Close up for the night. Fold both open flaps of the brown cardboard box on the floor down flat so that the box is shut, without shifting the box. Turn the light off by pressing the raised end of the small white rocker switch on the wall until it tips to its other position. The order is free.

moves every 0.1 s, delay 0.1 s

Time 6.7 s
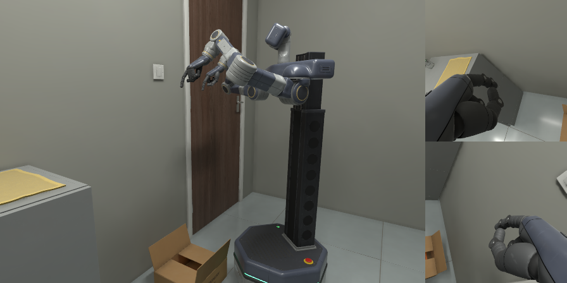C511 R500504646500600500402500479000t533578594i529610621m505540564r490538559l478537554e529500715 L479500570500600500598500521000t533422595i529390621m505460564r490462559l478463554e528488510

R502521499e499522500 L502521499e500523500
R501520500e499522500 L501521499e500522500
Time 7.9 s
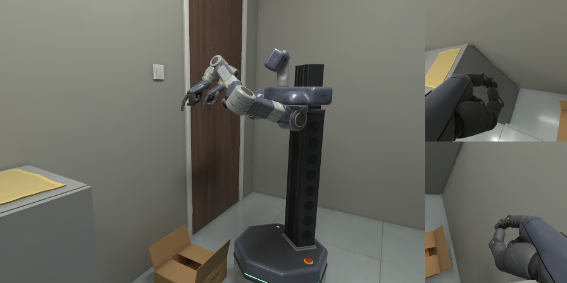C511 R500531646500600500402500479000t533578594i529610621m505540564r490538559l478537554e529526714 L479527570500600500598500521000t533422595i529390621m505460564r490462559l478463554e528514511

L501504499e500505500
R501502499
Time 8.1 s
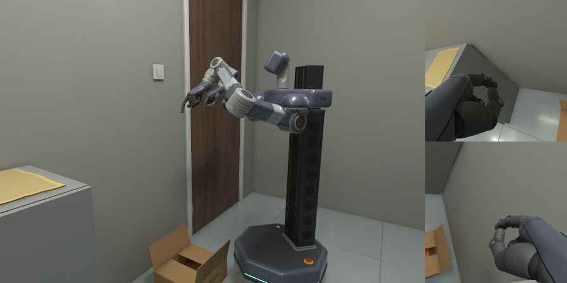C511 R500532646500600500402500479000t533578594i529610621m505540564r490538559l478537554e529527714 L479528570500600500598500521000t533422595i529390621m505460564r490462559l478463554e528515511

hold
hold
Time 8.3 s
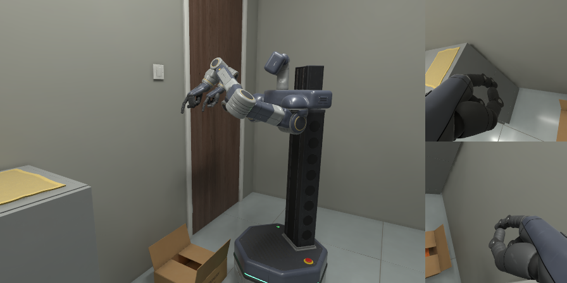C511 R500532646500600500402500479000t533578594i529610621m505540564r490538559l478537554e529527714 L479528570500600500598500521000t533422595i529390621m505460564r490462559l478463554e528515511

hold
R501502500 L502503499
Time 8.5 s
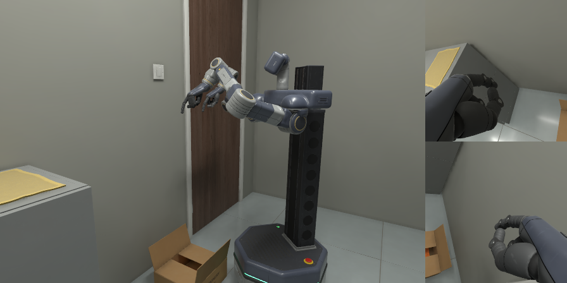C511 R500532646500600500402500479000t533578594i529610621m505540564r490538559l478537554e529527714 L479528570500600500598500521000t533422595i529390621m505460564r490462559l478463554e528515511

R501507500e500508500 L502507499e500508500
R501513500e500514500 L501513500e500515500
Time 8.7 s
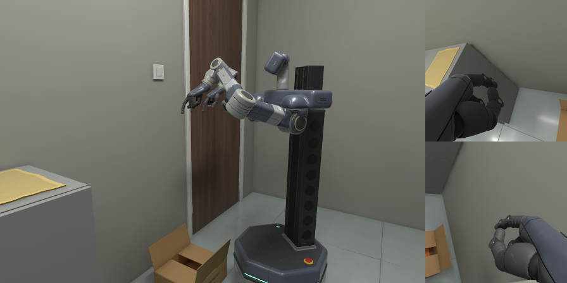C511 R500534646500600500402500479000t533578594i529610621m505540564r490538559l478537554e529529714 L479530569500600500598500521000t533422595i529390621m505460564r490462559l478463554e528517510

R501518499e500519500 L501519500e500520501
R501523499e500523500 L501523500e500523499
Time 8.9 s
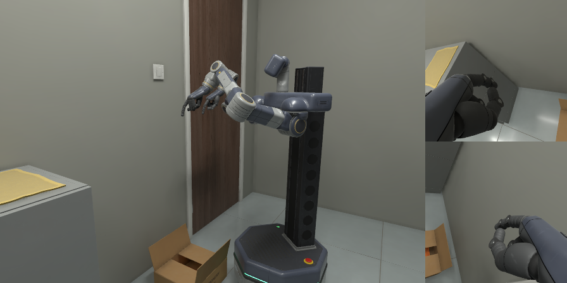C511 R500538646500600500402500479000t533578594i529610621m505540564r490538559l478537554e529533714 L479534570500600500598500521000t533422595i529390621m505460564r490462559l478463554e528521510

R502528499e500527501 L501528499e499527498
R502523500e500524500 L501523499e499523499
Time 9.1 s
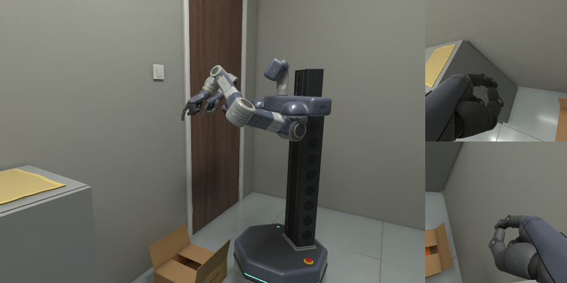C511 R500542646500600500402500479000t533578594i529610621m505540564r490538559l478537554e529535714 L479538570500600500598500521000t533422595i529390621m505460564r490462559l478463554e528524510

R501519500e499520500 L501519499e500520500
R501518500e499520500 L501519500e500520500
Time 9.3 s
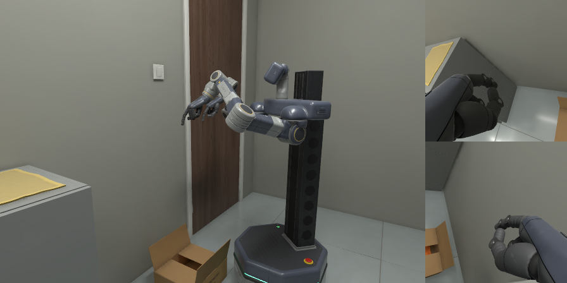C511 R500547646500600500402500479000t533578594i529610621m505540564r490538559l478537554e529541715 L479543570500600500598500521000t533422595i529390621m505460564r490462559l478463554e528529510

R501518499e499519500 L501519500e500520500
R501519499e500519500 L501519499e500520500
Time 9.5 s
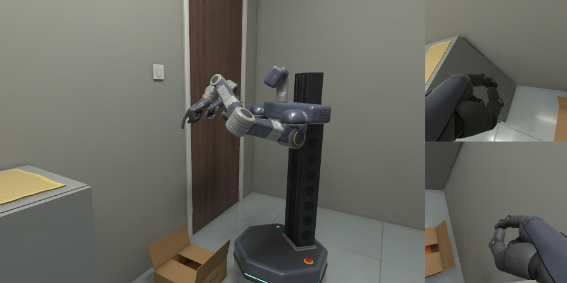C511 R500553646500600500402500479000t533578594i529610621m505540564r490538559l478537554e529547715 L479549570500600500598500521000t533422595i529390621m505460564r490462559l478463554e528535510

R501520499e500520500 L502519499e500521500
R501519500e499521500 L502519499e500521500
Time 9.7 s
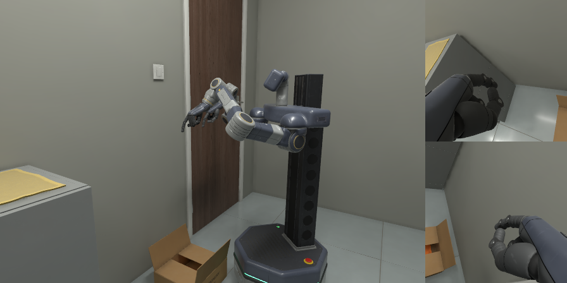C511 R500557646500600500402500479000t533578594i529610621m505540564r490538559l478537554e529552715 L479553570500600500598500521000t533422595i529390621m505460564r490462559l478463554e528540510

R501519500e499521500 L501520500e500521500
R501520499e499521500 L501520500e500521500
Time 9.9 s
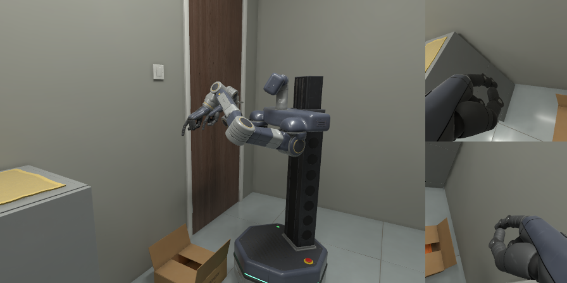C511 R500561646500600500402500479000t533578594i529610621m505540564r490538559l478537554e529556715 L479558570500600500598500521000t533422595i529390621m505460564r490462559l478463554e528544510

R501521499e500521500 L501521500e500521500
R501520499e500520500 L501520499e500521500
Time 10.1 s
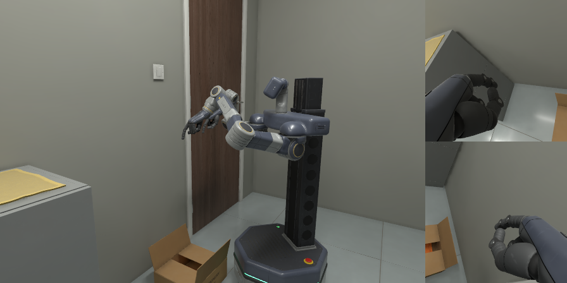C511 R500565646500600500402500479000t533578594i529610621m505540564r490538559l478537554e529559715 L479561570500600500598500521000t533422595i529390621m505460564r490462559l478463554e528546510

R502518500e499519499 L501518499e500520500
R502513500e499516499 L501513499e500517501
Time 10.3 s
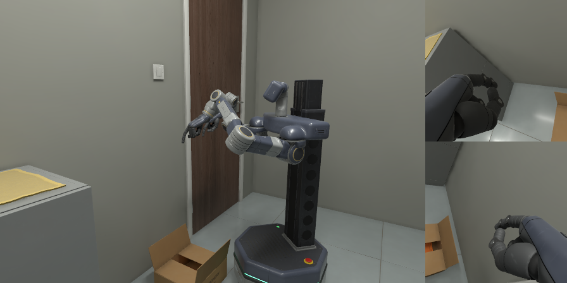C511 R500570646500600500402500479000t533578594i529610621m505540564r490538559l478537554e529565715 L479566570500600500598500521000t533422595i529390621m505460564r490462559l478463554e528553510

R501507499e499509499 L501507500e500510502
hold
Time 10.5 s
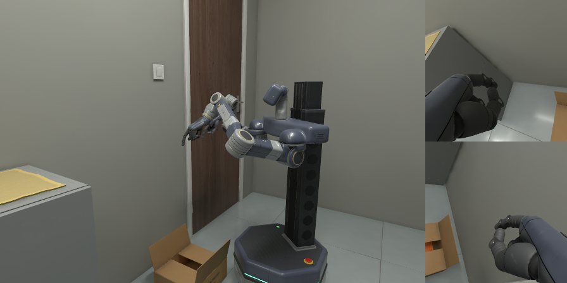C511 R500572646500600500402500479000t533578594i529610621m505540564r490538559l478537554e529567714 L479568570500600500598500521000t533422595i529390621m505460564r490462559l478463554e528555510

hold
hold
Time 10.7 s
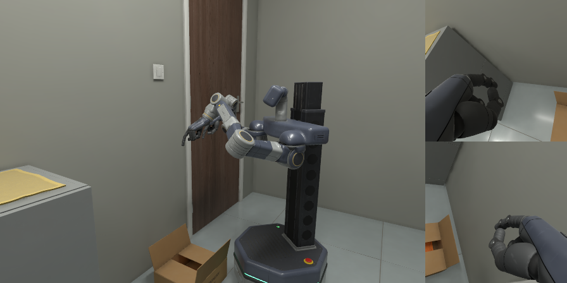C511 R500572646500600500402500479000t533578594i529610621m505540564r490538559l478537554e529567714 L479568570500600500598500521000t533422595i529390621m505460564r490462559l478463554e528555511

hold
R501500500
R499505500e504503503 L501506499
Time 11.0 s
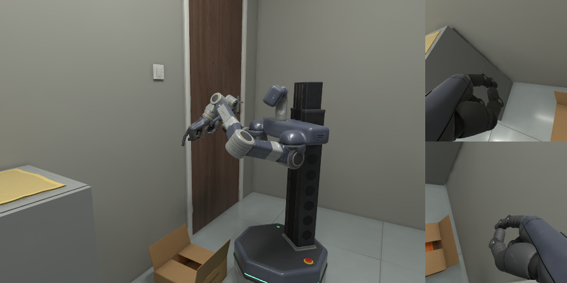C511 R500572646500600500402500479000t533578594i529610621m505540564r490538559l478537554e529567714 L479568570500600500598500521000t533422595i529390621m505460564r490462559l478463554e528555511

R495516502501499499500e515504509 L501518499500501500500e503505492
R490529503501499498500e525505514 L501531499500501499500e506507487
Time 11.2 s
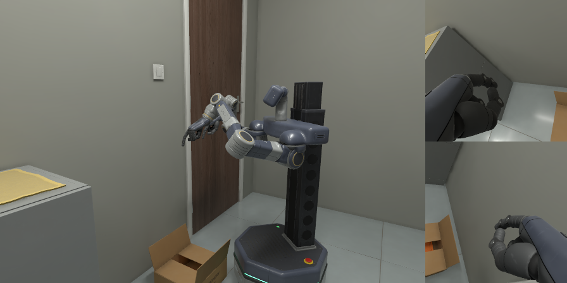C511 R500573646500600500402500479000t533578594i529610621m505540564r490538559l478537554e530567715 L479569570500600500598500521000t533422595i529390621m505460564r490462559l478463554e528556510

R487539504501498497500e530506515 L503542499501502498500e504517486
R484544505501498497500e521515511 L504549499e502526486
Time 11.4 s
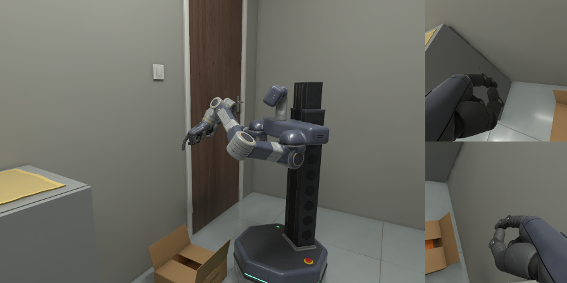C511 R497581647503600501402503478000t533578594i529610621m505540564r490538559l478537554e538569719 L479578569501600500598499520000t533422595i529390621m505460564r490462559l478463554e529560506

R483546506501498497500e509525506 L505551498500502499500
R484547505501498498500 L506550498500502498500
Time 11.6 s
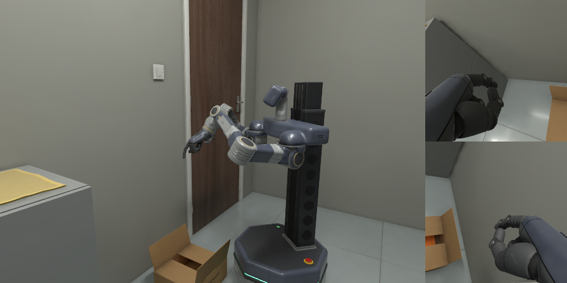C511 R493591648506600502403506477000t533578594i529610621m505540564r490538559l478537554e541574720 L480589569502600500598498518000t533422595i529390621m505460564r490462559l478463554e530566503

R484546505501498498500 L507550497500502498500
R484546505501498497500 L508550496500502499500
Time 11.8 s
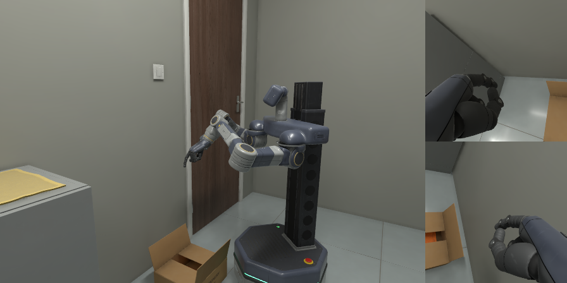C511 R489602650508600503403508475000t533578594i529610621m505540564r490538559l478537554e541581721 L482600569504600500599496517000t533422595i529390621m505460564r490462559l478463554e530572501

R483546505501498497500 L509549496501502499500
R483546505501498498500 L511549496501502498500e510525490
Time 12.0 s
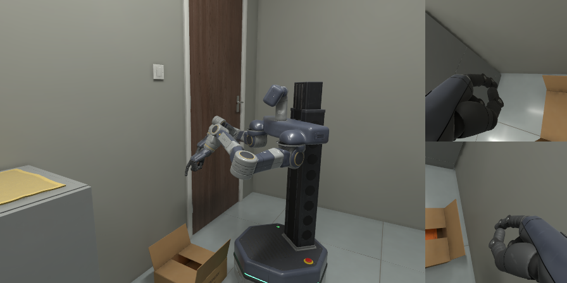C511 R487609651510599503404510474000t533578594i529610621m505540564r490538559l478537554e541584720 L483609568505600500599495515000t533422595i529390621m505460564r490462559l478463554e531576500

R483546505501498498500 L512549495500502498500e511524490
R484546505501498497500 L513548495500502499500e512533493
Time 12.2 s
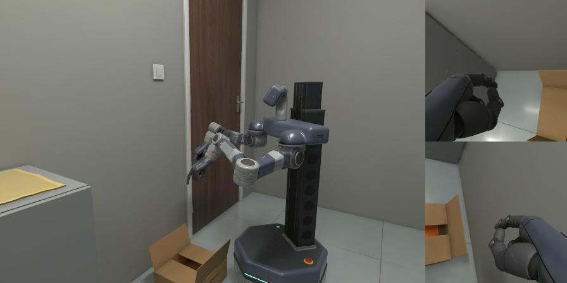C511 R483620652512599504405513473000t533578594i529610621m505540564r490538559l478537554e542591720 L485620567506600501599494514000t533422595i529390621m505460564r490462559l478463554e533582497

R484545505501498497500 L513548495500502499500e514535493
R483545505502498498500 L514548494500502498500e516528492
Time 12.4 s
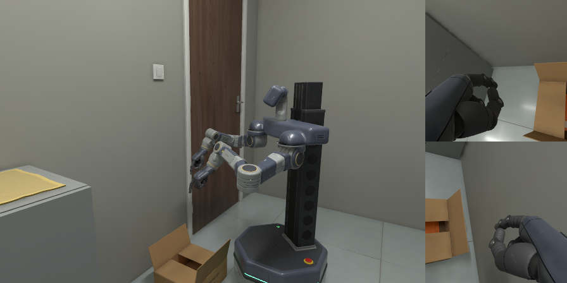C511 R479630653515599505406516471000t533578594i529610621m505540564r490538559l478537554e542596719 L488631566508600500599492512000t533422595i529390621m505460564r490462559l478463554e536589496

R483546505502498498500 L515548494500503498500e518525491
R484546505501498497500 L516547494e519524492
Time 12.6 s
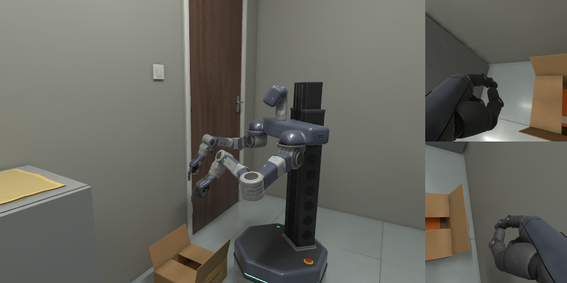C511 R474643654518598507407519470000t533578594i529610621m505540564r490538559l478537554e541602717 L491644565509600500599491510000t533422595i529390621m505460564r490462559l478463554e542598493

R483545505501498497500 L517547494500502499500e519522493
R483545505501498498500 L517547493501502498500e520521494
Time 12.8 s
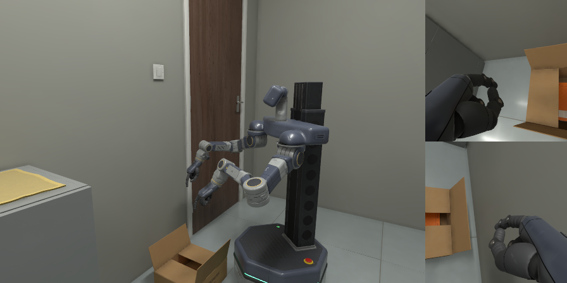C511 R472650655520598508407521469000t533578594i529610621m505540564r490538559l478537554e541604716 L494652564510600500599490509000t533422595i529390621m505460564r490462559l478463554e544600492

R483545506501498498500 L517547493501502498500e520520495
R484545506501498497500 L518546493500502498500e520518496
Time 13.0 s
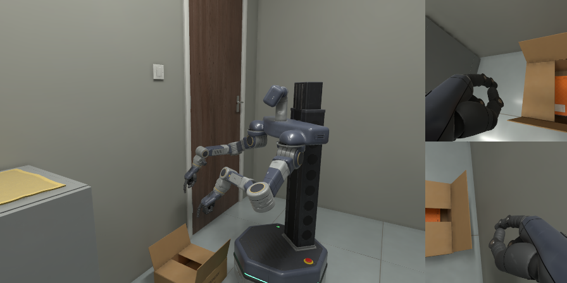C511 R467663657522597509409524467000t533578594i529610621m505540564r490538559l478537554e538609712 L499665562512599501599488507000t533422595i529390621m505460564r490462559l478463554e550607490

R483545505501498497500 L519546492500502499500e519516498
R483546505501498498500 L520546492500502499500e519516498
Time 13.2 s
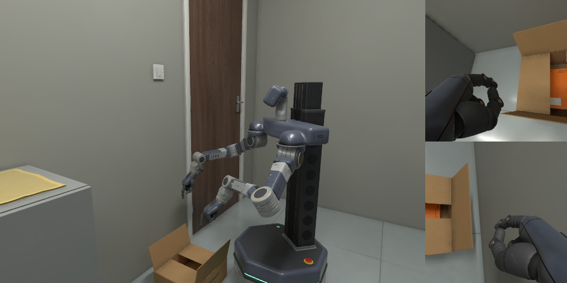C511 R464671658524597510410526466000t533578594i529610621m505540564r490538559l478537554e537610711 L502672561513599500599487505000t533422595i529390621m505460564r490462559l478463554e552609490

R483546505501498498500 L520546492500502498500e518516499
R483545506501498498500 L520545493500502498500e517515500
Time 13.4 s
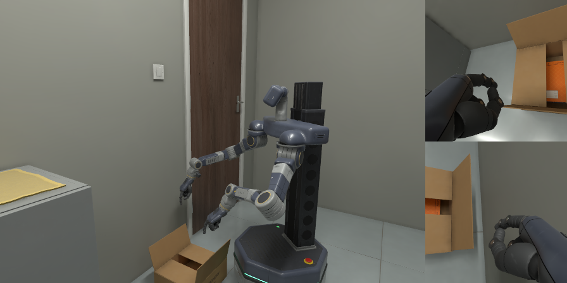C511 R459684659527596511411529464000t533578594i529610621m505540564r490538559l478537554e532615705 L507685559514599500599486503000t533422595i529390621m505460564r490462559l478463554e559614489

R484545505501498497500 L520545492500502499500e517514501
R485541505501499498500 L519541493500502499500e515513502
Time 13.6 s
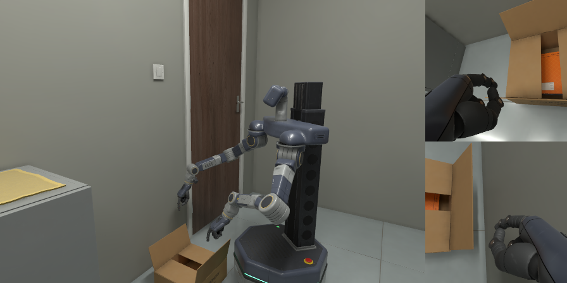C511 R457691660528595512412531463000t533578594i529610621m505540564r490538559l478537554e530616703 L510693558516599500599484502000t533422595i529390621m505460564r490462559l478463554e560616489

R488531504501499499500 L515532494e510509502
R493520503 L510520496500501499500e506506501
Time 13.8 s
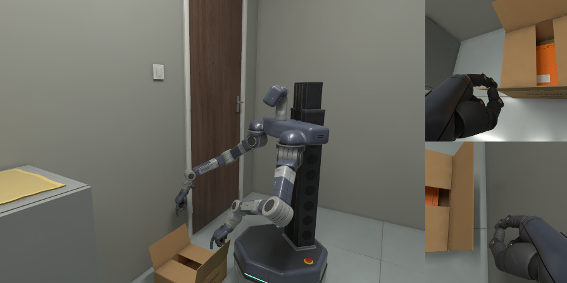C511 R453702662531594513414534462000t533578594i529610621m505540564r490538559l478537554e525620696 L515704556517599500599483500000t533422595i529390621m505460564r490462559l478463554e565620490

R497508501 L505508498e503503501
R499501500500500500500
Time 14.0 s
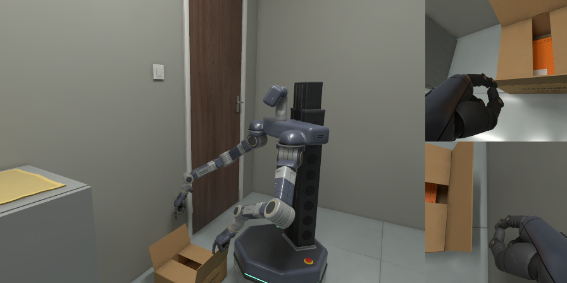C511 R452706662531594514414534462000t533578594i529610621m505540564r490538559l478537554e524620695 L517707556517599500599483500000t533422595i529390621m505460564r490462559l478463554e565620490

L500499500
hold
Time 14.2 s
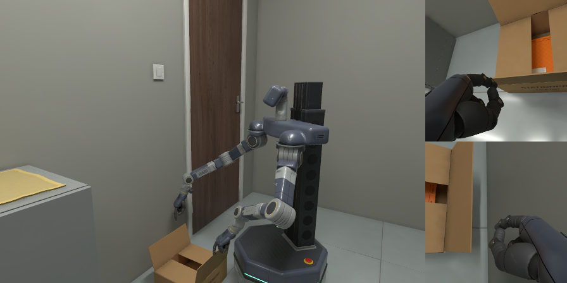C511 R451706662532594514414534462000t533578594i529610621m505540564r490538559l478537554e524620694 L517708555517598500598483500000t533422595i529390621m505460564r490462559l478463554e566620490

R501504500 L500504500
R501516500 L500513500
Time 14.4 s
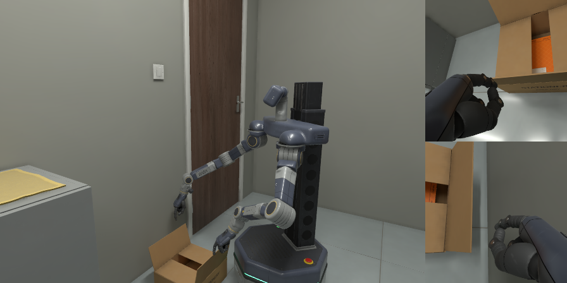C511 R451706662531594514414534462000t533578594i529610621m505540564r490538559l478537554e524621694 L517708555517598500598483500000t533422595i529390621m505460564r490462559l478463554e566621491

R503527498 L500523500
R506534495 L498530501
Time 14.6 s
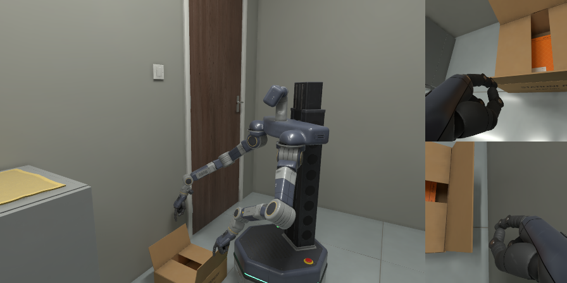C511 R451711662532594514414534462000t533578594i529610621m505540564r490538559l478537554e523623691 L517712555517598499598483500000t533422595i529390621m505460564r490462559l478463554e566623492

R514532490 L494530504e496515515
R524520483 L487525508e490514518
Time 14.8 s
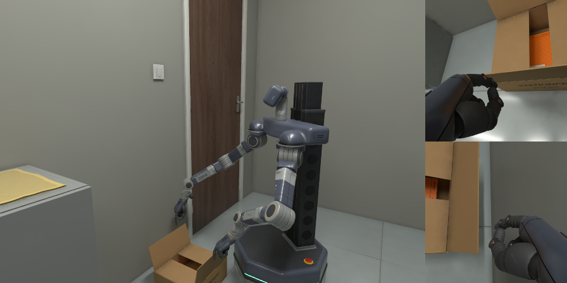C511 R453719660532594514414535462000t533578594i529610621m505540564r490538559l478537554e524626688 L516719556518598499598482500000t533422595i529390621m505460564r490462559l478463554e566626495

R530507480 L480517513e485512519
R532500479 L477509515e483509519
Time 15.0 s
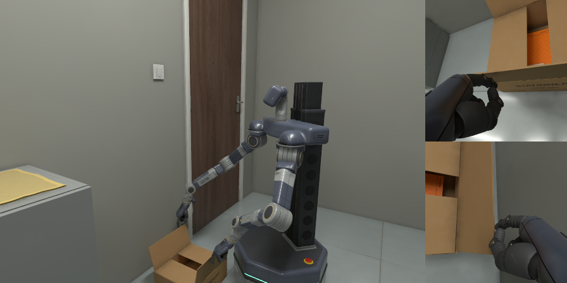C511 R459722657531594514414534462000t533579593i529610621m505540564r490538559l478537554e528628690 L513724558518598499598482500000t533422595i529390621m505460564r490462559l478463554e562629500

R533501479t500498503 L476505516e482506519
R533503480 L476506515
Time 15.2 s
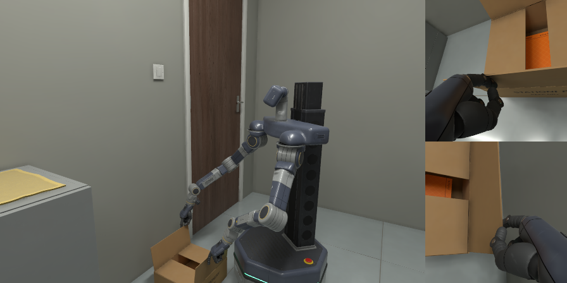C511 R464721653530594513414533462000t532580591i529610621m505540564r490538559l478537554e531629691 L509725561518598499598482500000t533422595i529390621m505460564r490462559l478463554e560630502

R531507481t500497505 L478509515
R530511482t500497506 L480512513
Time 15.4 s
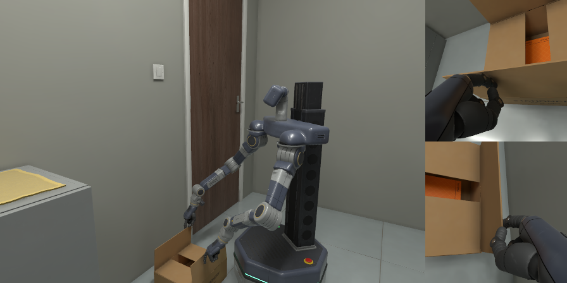C511 R472722648530594513414533462000t533579592i528610621m505540564r490538559l478537554e537632693 L502727565518598499598482500000t533422595i529391621m505460564r490462559l478463554e555632509

R528514483e511509496 L481514512
R526517484t500500499 L483517511
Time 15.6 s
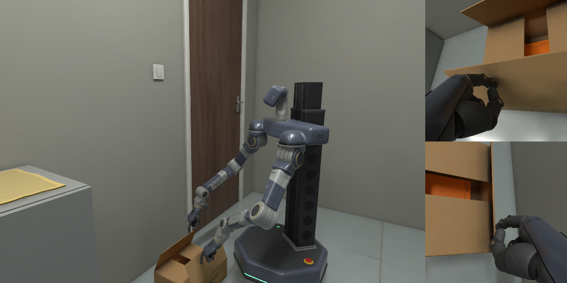C511 R478725644531594513414534462000t533577596i528610621m505540564r490538559l478537554e540634692 L498730567518598499598482500000t533422595i529391621m505460564r490462559l478463554e551633513

R522520486t500501498 L486520510
R519523487 L489522508
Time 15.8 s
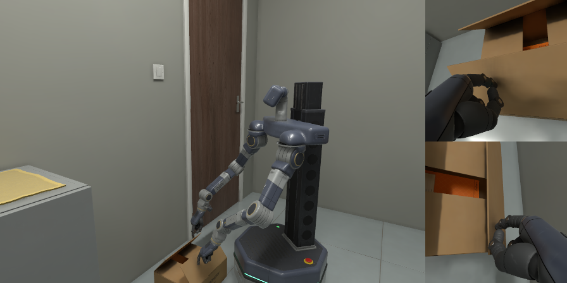C511 R482728641531594514414534462000t533577596i528610621m505540564r490538559l478537554e541635691 L495733569518598499598482500000t533422595i529391621m505460564r490462559l478463554e550634516

R516525490 L492523506e491504525
R512525492 L494522503
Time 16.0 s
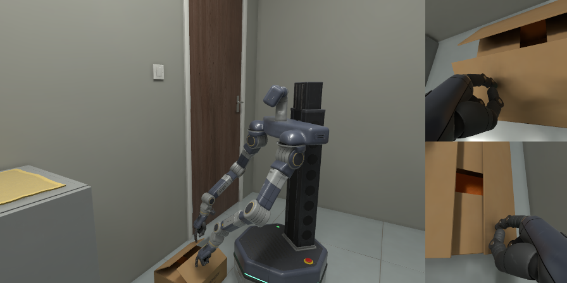C511 R488735638531594513414534462000t533578595i529610621m505540564r490538559l478537554e544639687 L492739572518598499598482500000t533422595i529391621m505460564r490462559l478463554e547636525

R509523495 L496519502
R505518497 L498515502
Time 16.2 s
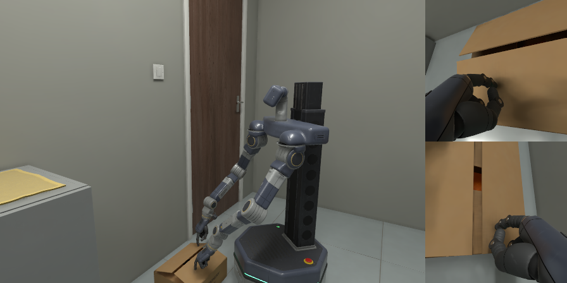C511 R490740636532594514414534462000t533578595i529610621m505540564r490538559l478537554e544641684 L490744572518598499598482500000t533422595i529391621m505460564r490462559l478463554e546637529

R503514498 L498511502
R502510499 L498508500
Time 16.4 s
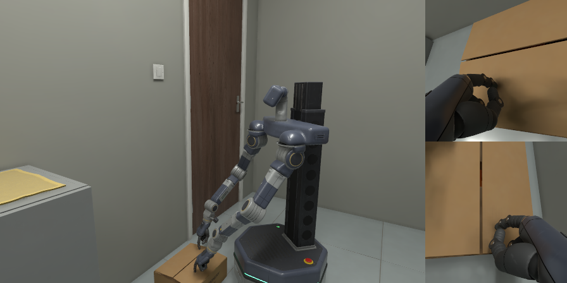C511 R491744636532594514414534462000t533578595i529610621m505540564r490538559l478537554e544642682 L490747573517598500598483500000t533422595i529391621m505460564r490462559l478463554e546637533

R501506499 L499505500
hold
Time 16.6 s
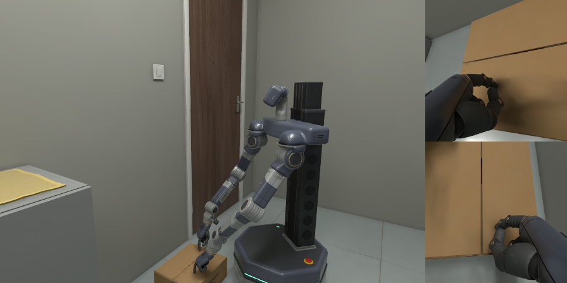C511 R491746636531594513414534462000t533578595i528609621m505540564r490538559l478537554e544642681 L489748573517599500599483500000t533422595i528392622m505460564r490462559l478463554e546637534

hold
Ri501502500
